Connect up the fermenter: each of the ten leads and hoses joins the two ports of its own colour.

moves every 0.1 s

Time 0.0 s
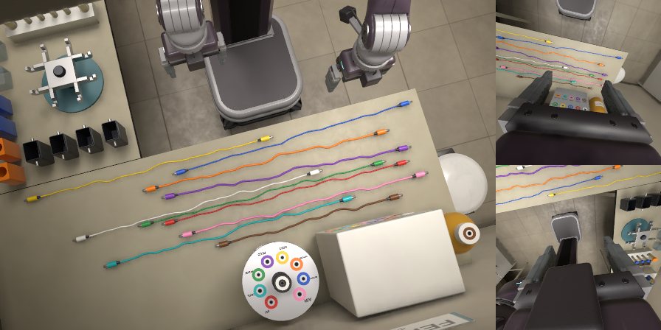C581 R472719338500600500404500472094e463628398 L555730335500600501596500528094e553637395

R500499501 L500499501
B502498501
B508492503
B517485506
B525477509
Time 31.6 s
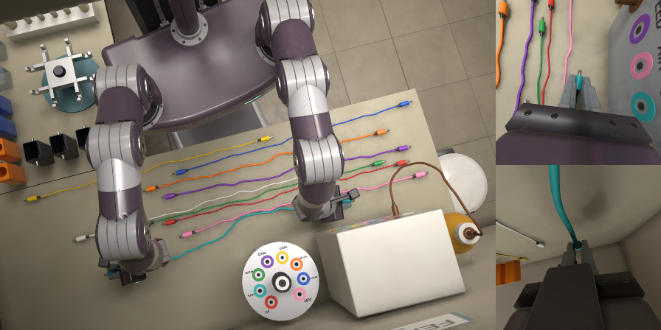C581 R407813223438574472528488405014e442703253 L571823277556582512511506401014e534708289

R531461508492498474500 L495483500502516520500
R533461510493498473500 L494482501502517519500
R537459511494498473500 L494481501501518518500
R538459511496498473500 L494481502500519516500
R532466510498498479500 L496484503499516512500
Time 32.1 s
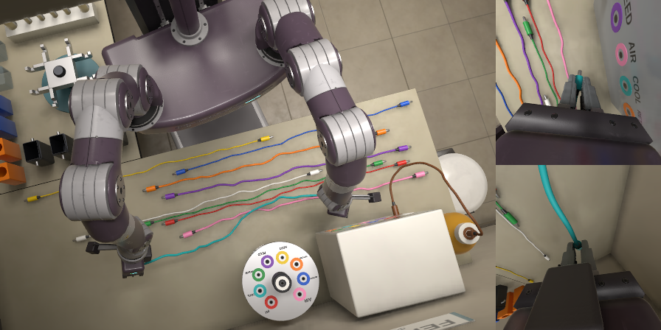C581 R425792227479589459521463409014e436675272 L567813277528596500477507403014e544691297

R524476507500498485500 L497488503498511508500
R521481504500499487500 L498490502498509505500
R520481502500499488500 L497491502499509504500
R521479504501498488500 L497490503498511504500
R532471504502497484500e499509553 L497484504495515505500
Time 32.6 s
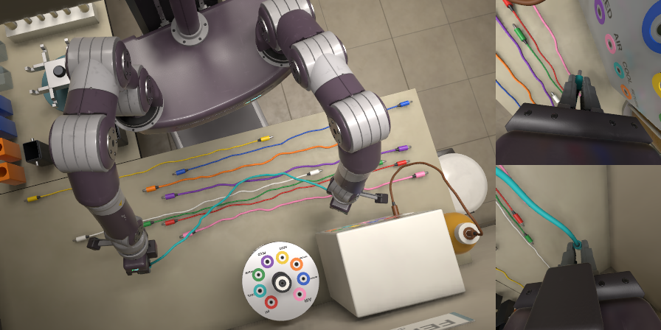C581 R437781229501591459514459410014e435670291 L566808277517598493458501409014e547685302

R544464504503496480500e501500536 L496479506493519504500e505489511
R544467500504496481500 L495483507492517503500
R535477495504496486500 L494488507493515502500
R529483495504496489500e503490489 L494492509493512500500e494501524
R528480495504497489500e503484483 L495491509493512499500
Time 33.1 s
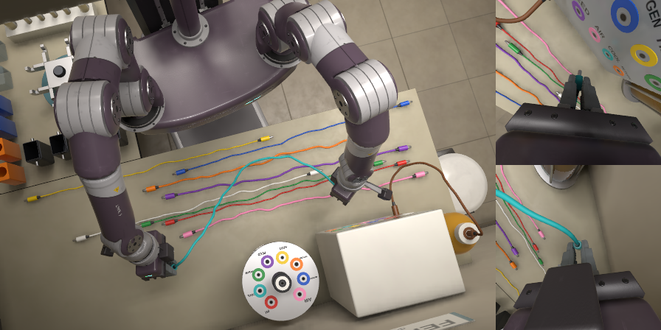C581 R456767229528590466510462408014e436668300 L564800279509597479438489423014e547678313

R532483494506497489500 L496497508490514497500
R538483491507495488500 L498504509487516495500
R541482490508494488500 L498506509487515494500
R544483487510494488500 L497509503488514494500
R548486484513493488500 L498511495487514494500
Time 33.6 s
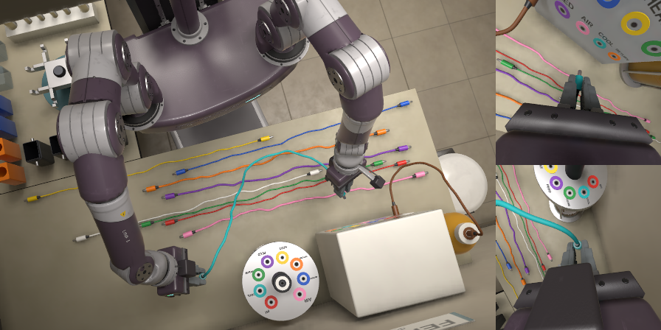C581 R475758225547586482511473404014e439667289 L562801281508590458420481443014e546683325

R551491481515491488500 L500510489485514494500
R556496480518489488500 L502507485483515492500
R552505485517490490500 L503505483483513491500
R543517493512493493500 L504504483484511491500
R529522499507496496500 L503504485488508493500
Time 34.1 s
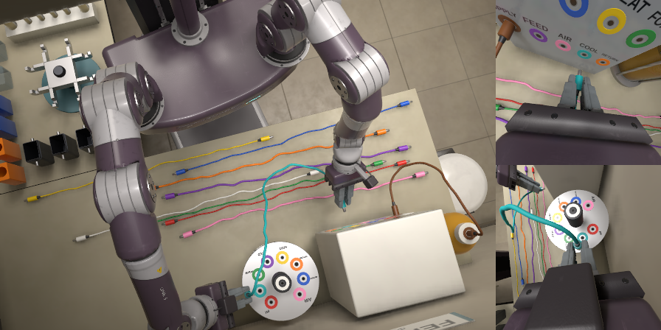C581 R501760217561578514525498403014e449682268 L564805273507574433407481469014e550695326

R518521502 L502505486493504496500
R509514503 L501504490
R503506502 L500502495
R500501501
hold
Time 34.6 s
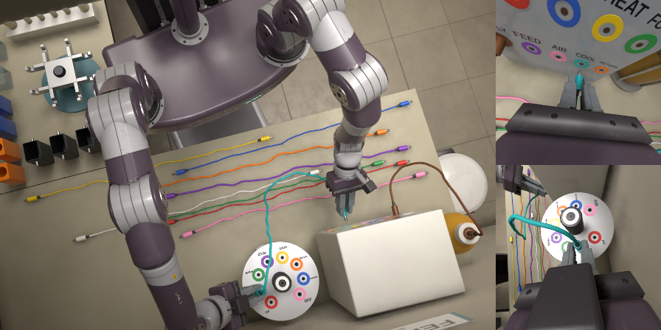C581 R506766217562577517526500403014e452688265 L565807268507569428405483474014e551700324

Le487509521
hold
hold
hold
hold
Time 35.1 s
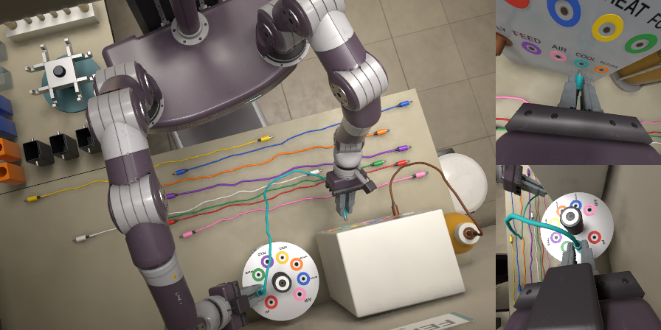C581 R506766217562577517526500403014e452688265 L565807268507569428405483474014e551700324

R499499501 L499499501
hold
hold
R499499501
hold
R499500501 L500499500500501500500
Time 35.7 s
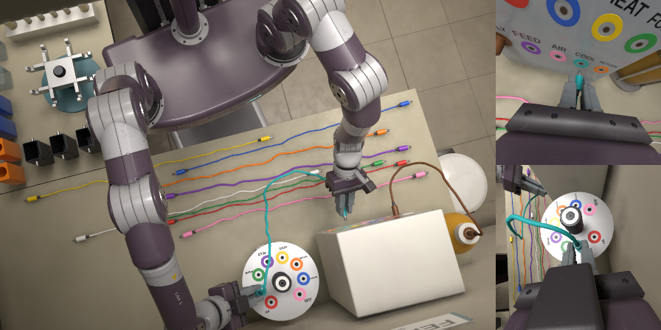C581 R506766217562577517526500403014e452688265 L565807268507569428405483474014e550700324

R501503500500500499500 L500500497500502500500
R502507498 L501501495500503500500
R502508498499500499500 L501500494
R500507500 L501499495
R499505501 L501499495
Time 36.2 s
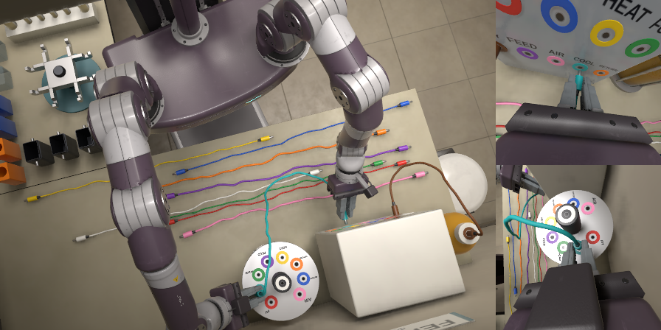C581 R507770216563576516526499404014e453691264 L565808265505569428404483477014e551700323

R499505501 L501499495
R500507501 L501499493
R500507501 L502499493
R499505501 L501499495
L500499497500500500500
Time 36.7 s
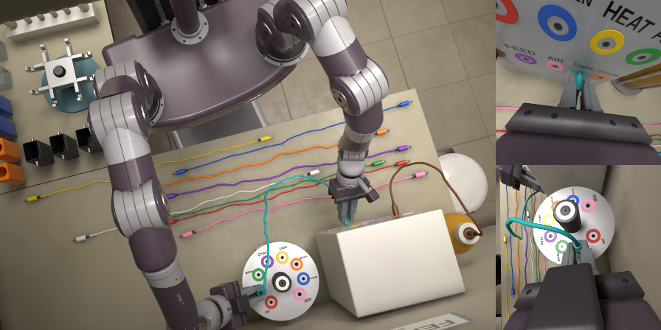C581 R507772216563576516526498404014e453692263 L566808263505570429404483477014e551701322

hold
hold
R500506501501500501500 L503498493498500499500
R500509500501500502500 L505497487
R500514500502500503500 L507496482497500499500
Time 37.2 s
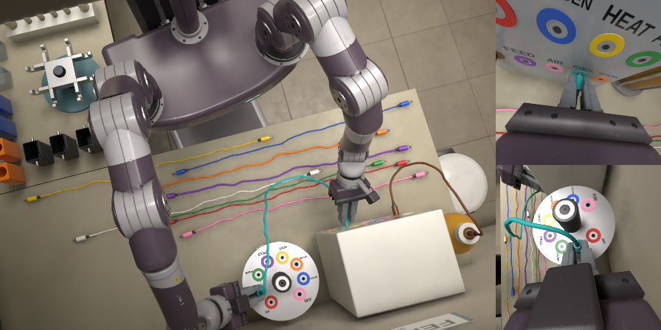C581 R507773216563576517526499404014e453693262 L566808262505570429404483477014e551701321

R500519499502500503500 L509495476495499498500
R500521499502500504500 L511495474494499497500
R500523499 L512494472494499497500
R500523499503500505500 L512494472
hold
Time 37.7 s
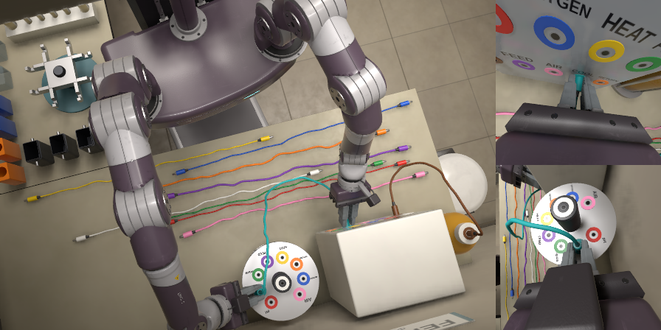C581 R507774216563576517526500403014e454697260 L567808260505569428404483477014e552703320

hold
R500513499501500503500 L508496482496499498500
R499506500500500501500 L504497490498499499500
R499501501499500500500 L501498497500499500500
R499498501 L499499503501499501500
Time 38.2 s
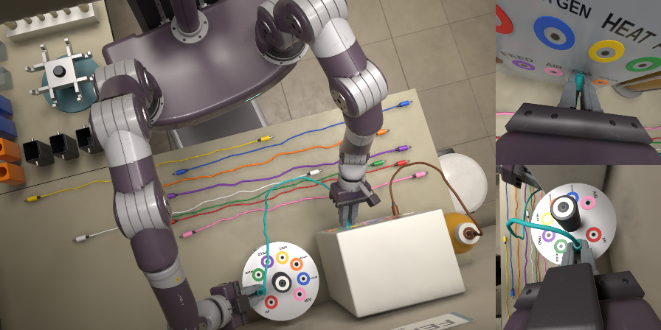C581 R507774216563576517526500403014e453694262 L567808260505569428404483477014e551702321

R499497501499500500500 L498499503
hold
hold
R499498500499500500510 L499499501500500500510
R498498500500500500506 L499498501500500500506
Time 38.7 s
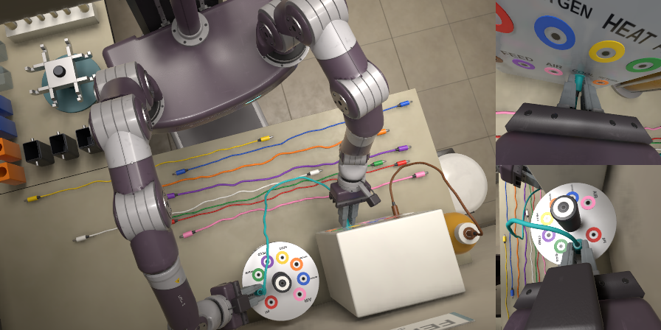C581 R507774216563576516526499404024e453693262 L567808261505570428404482477024e551701321

R494492500 L499495504
R488483500 L499493510
R477472501499500501500 L498488517
R466467504498501503503 L497485522500499500500
R456474512495507502500 L496484524501493501500
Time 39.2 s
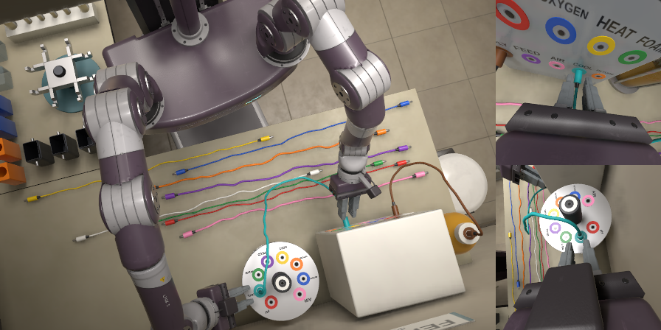C581 R498764216562577515525498403023e448685266 L566803267505570428405482476020e551696325

R451485519491514499500 L497485523502488501506
R456494519488519494500 L496488521503485501500
R464499516487521491500 L496491519503484502500
R465504515485522495500 L495493517503484502500
R460507516484522502500 L493494517502484501500
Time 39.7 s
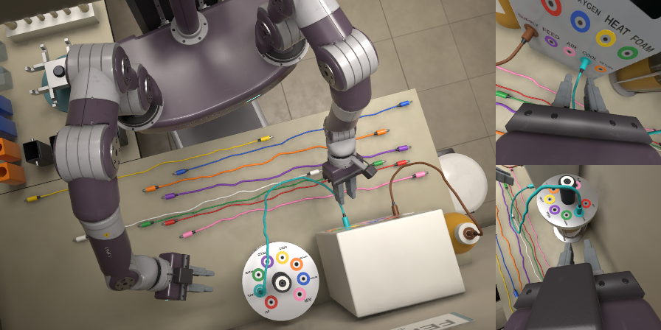C581 R476761224567570477491476403023e435671286 L564797277521573435414482452026e542688330

R453512520487518513500 L491495517502484501500
R447517523490515522500 L489497517502484501500
R443521525494512526500 L486499516503484501500e480493492
R440524526498511527500 L484501514503484500500e480494485
R444525522500509524500e497494502 L485502511502485500500
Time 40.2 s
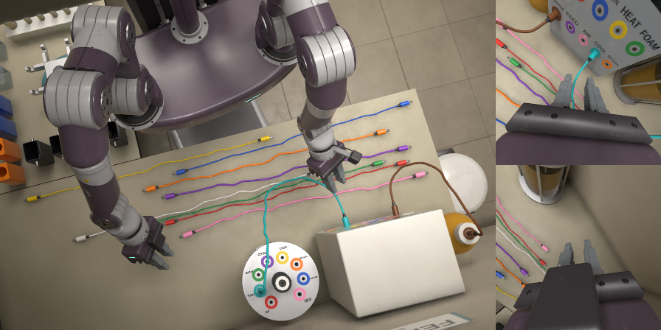C581 R448770236531581450479455413023e432667304 L558796286538576447432484428026e532684328

R451525517501507521500e497501496 L487503509502487500500
R456523514501505519500e497505493 L488502508502489500500
R460523513502503519500e497509493 L488504508502490499500
R463521512502502519500e498512493 L488503507502490499500
R466520510502501519500e498514490 L487504507502490500500e482503486
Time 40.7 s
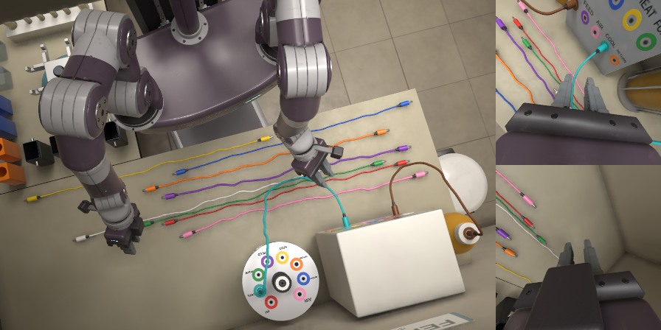C581 R426783243499587451488451414023e430670301 L551797290549577459448487415026e522684323

R464521509503499522500e500508493 L485505507502488500500e478504480
R461523509506497526500e500511492 L482508508502486499500e472507476
R464523509510495528500 L480511508503485498500
R470520508514494528500e502509471 L479512508503484497500e467514478
R473518506516493527500 L480516507503484497500e467518476
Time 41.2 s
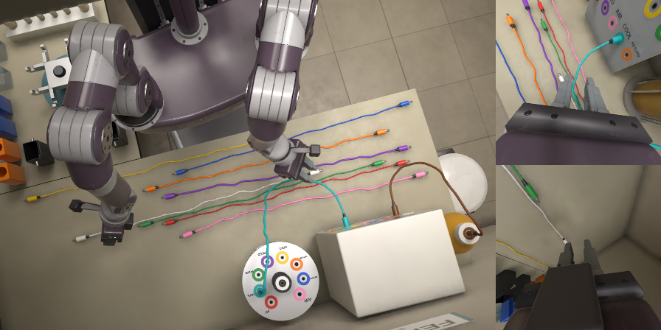C581 R408794248465585461513463408023e431679291 L542802293560576475471492405026e508688312

R475517506516494526500e505512474 L483519508503485497500e471523477
R474521505516496526500 L489524508503485496500
R471528505515497527500 L496528509503485496500
R472534503509498523500e504555430 L502527506503488496500e495519492
R477540500503499516500 L505526505502492497500
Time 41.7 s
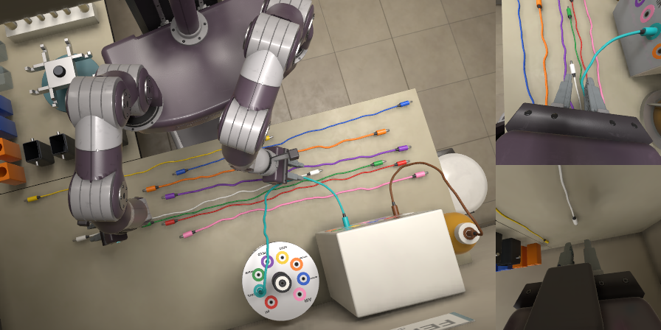C581 R393808250432570479527498404023e433698265 L537814297569572496496499400026e498703302

R484537500499500509500 L506522504501495498500e500525490
R491527500 L504516504
R496515499499499502500 L503508503
R499505499499499501500
hold
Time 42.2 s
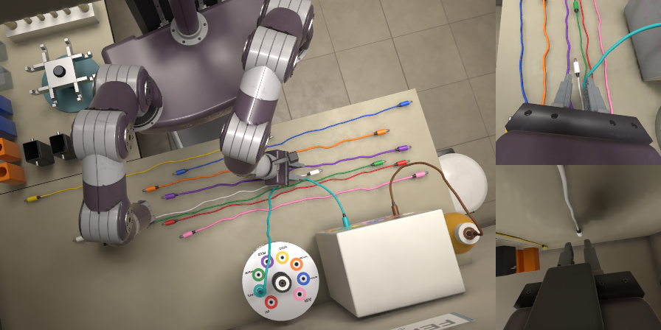C581 R388820250426564479528500404023e432714259 L539822298571570500500500400026e498711299

R501499500
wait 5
R501499501
hold
R501499501
hold
hold
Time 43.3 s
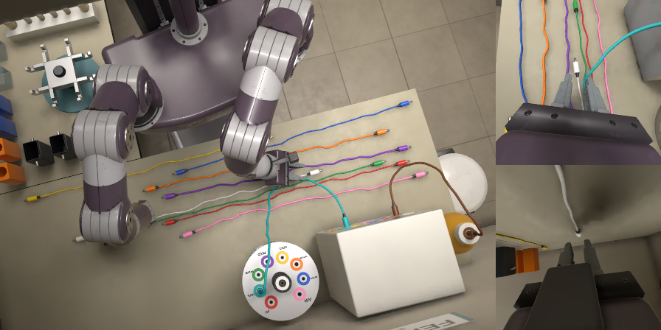C581 R388820250426564479528500404023e432714259 L539822298571571500500500400026e498711299

R491507497 L513505502500500500494
R482514494 L524510503
R482515494 L524512504
R486512496 L517511503
R490509498 L511509502
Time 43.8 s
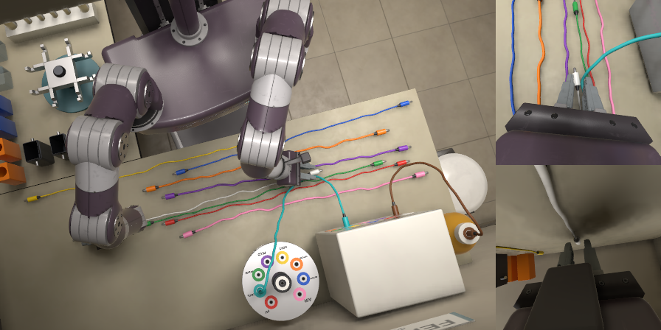C581 R381827247426564479528500404023e425720259 L548827298571571500500500400020e506716298

R493506499 L508507502
R495504500 L505505501
R497503500 L503503501
R499502501 L502503502
R500502501 L502503502
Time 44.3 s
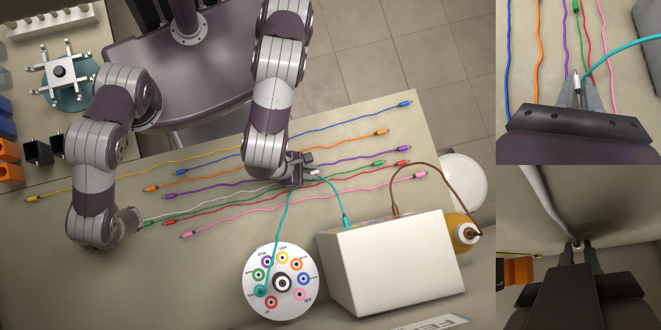C581 R379829246426564479528500404023e422723259 L549829298571571500500500400020e508718297

R500502501 L502504502
hold
R500502501
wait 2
R500502501501500499477 L502505501501500501480
hold
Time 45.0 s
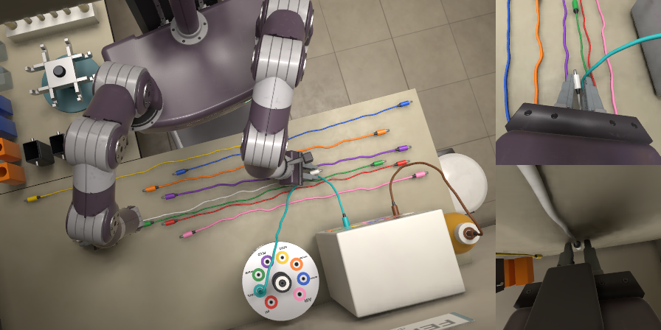C581 R379829246426564478528499404013e422724259 L549829298571570500500499400020e508719297

hold
R500502502
hold
L503505503
hold
hold
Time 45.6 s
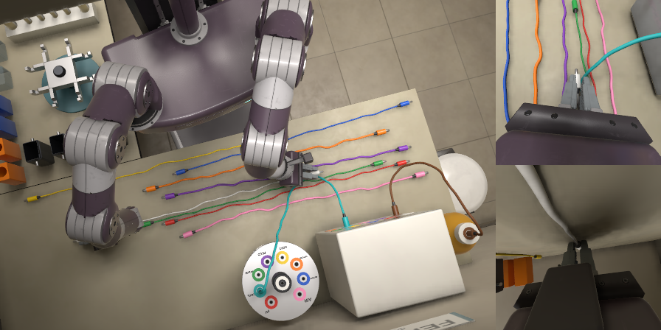C581 R379829246427564478528499404012e422724259 L549829298571571499500499400012e508719297

L501500500500500500500
hold
hold
hold
hold
L500499501
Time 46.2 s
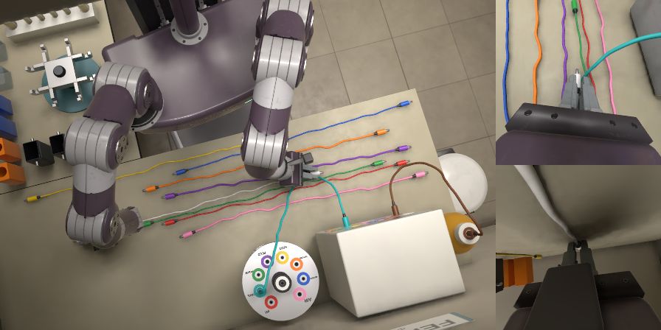C581 R379829246426564478528499404012e422724259 L549829298571570499500499400012e508719297

hold
hold
hold
L500500501500500500511
L501502502
L502504503
